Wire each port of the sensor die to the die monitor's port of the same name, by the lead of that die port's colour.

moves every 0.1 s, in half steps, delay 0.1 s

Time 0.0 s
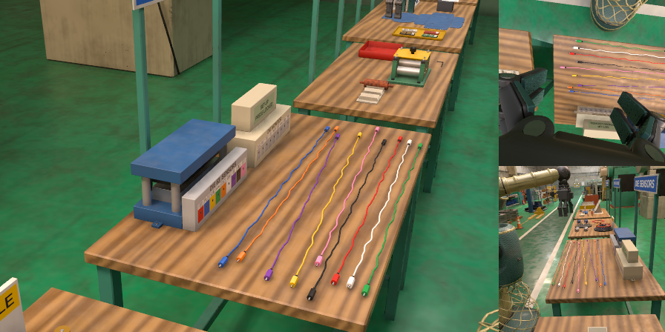C525 R623598765500600500447500415112e741565763

hold
B500500503
B498500512
R499500498 B496500524
R498500494 B495500536
B494500546
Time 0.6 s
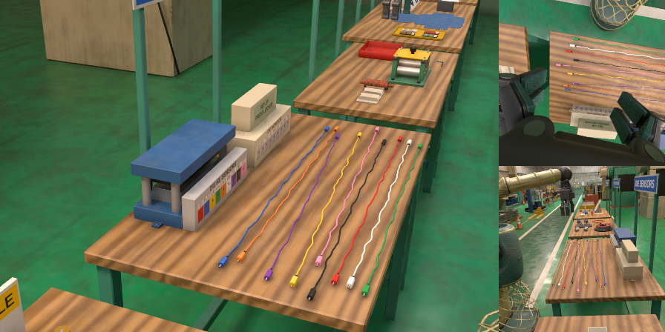C525 R617598758500600500451500413112e736565762

R497500497 B493500556
B492499564
R498498496 B491499570
B490499572
B490499574
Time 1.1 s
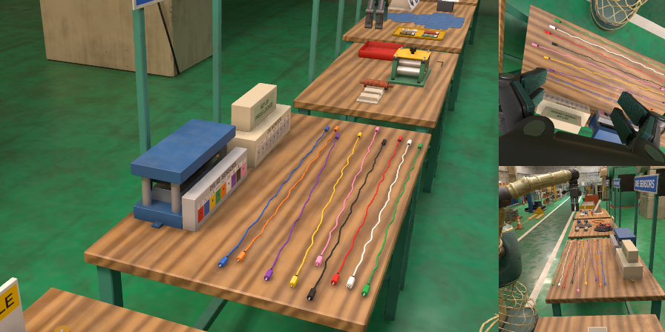C525 R594598721500600500474500404112e710565754

B490499575
R499500498 B490499573
B490499569
B491499565
B493500557
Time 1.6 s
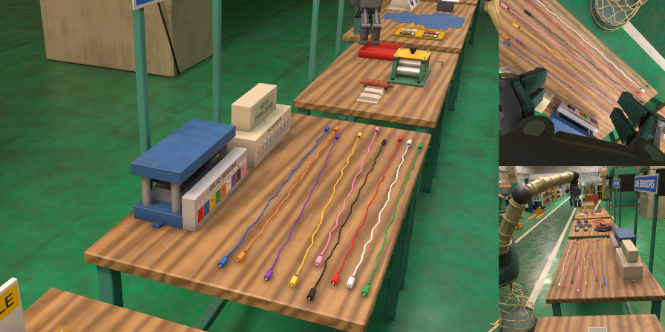C525 R579598672500600500501500400112e682565736

R501500502 B494500547
B495500538
B496500527
R501498502 B498500515
R500500504 B503500508
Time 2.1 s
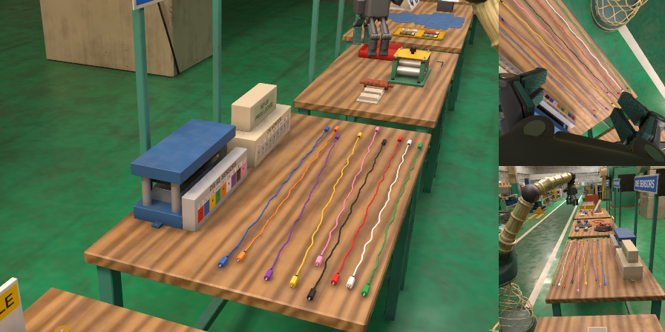C525 R577598646500600501516501401112e668565723

B515500516
R497502499 B531501533
R491506489 B542502547
B545502550
R503498497 B541502544
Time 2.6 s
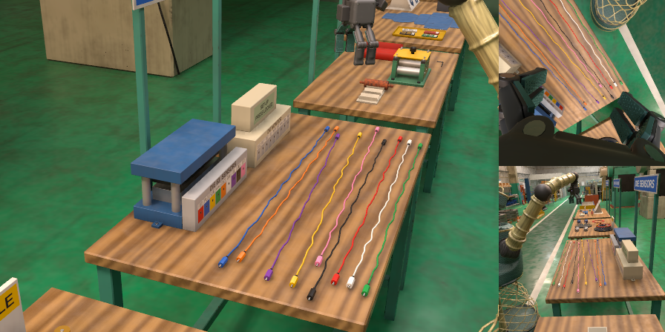C525 R561599622500600500527500404112e647565711

B531501533
B515500516
R505498507
hold
hold
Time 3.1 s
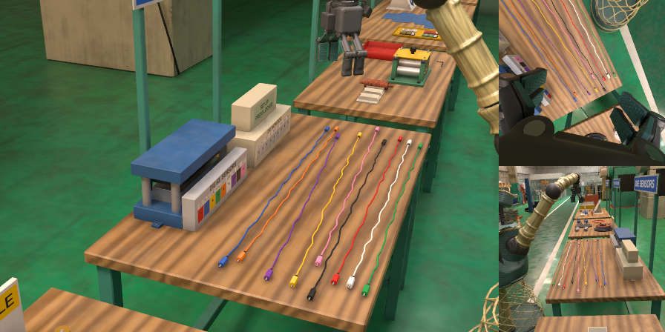C525 R553598605500600500535500406112e626565696

hold
hold
R504496500
hold
hold
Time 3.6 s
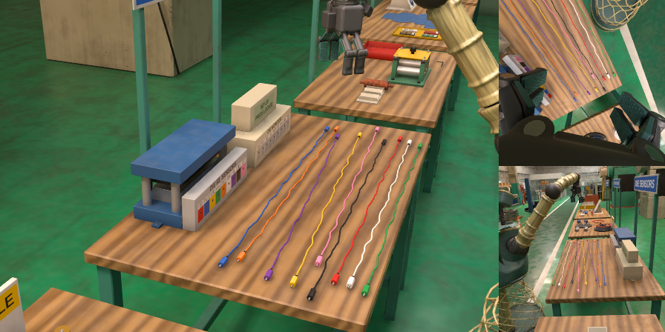C525 R553598605500600500535500406112e626565697

hold
R497502499
R489512494499496498500e494502490
R474530485500492494500e486502476
R460548477499490492500e479506463
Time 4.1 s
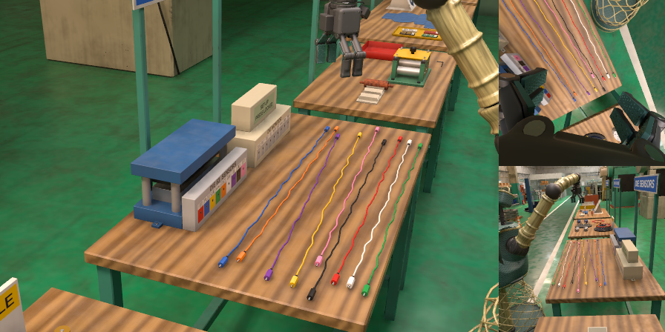C525 R551600604501600500537499407112e626565696

R449564471499486492500e472510453
R438578469496482491500e465514441
R428588467496480491500e463516431
R421602465497478493500e458524422
R417612465496478495500e458530418
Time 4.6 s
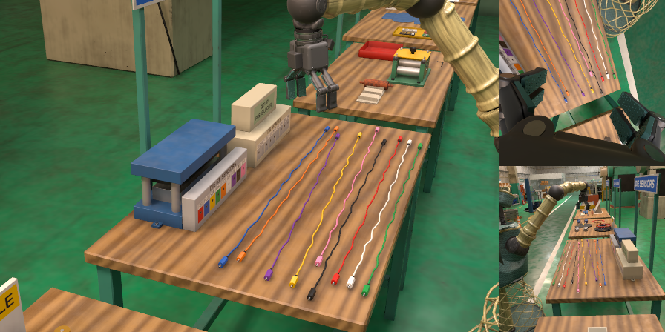C525 R534621595511599499551493414112e617569681

R415616468495476498500e458534413
R416616469494474500500e459540409
R417616471494472502500e460544408
R420612472496470506500e464548411
R424606473496470510500e469550413
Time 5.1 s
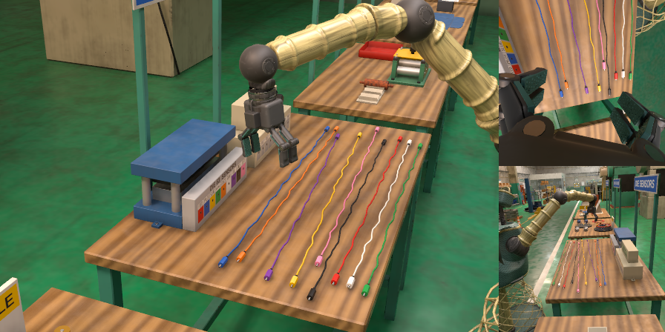C525 R511653587514599497571488430112e605580656

R429598473498470512500e475554417
R438584476499472513500e480548424
R446574474499472513500e485544433
R456562477501474513500e489542442
R463550478503478512500e493536451
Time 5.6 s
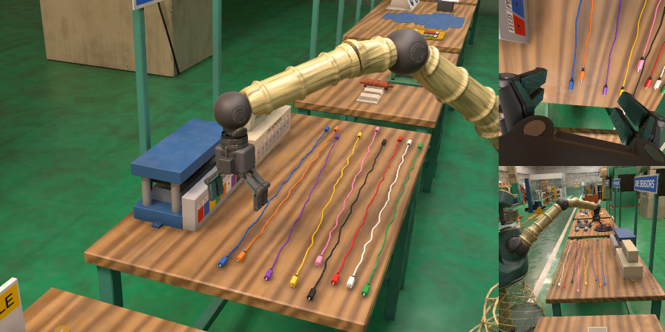C525 R494678580506600499588494453112e597595634

R471538482502482510500e495528461
R481524486501488508500e498516475
R491512493500494504500e501508487
hold
hold
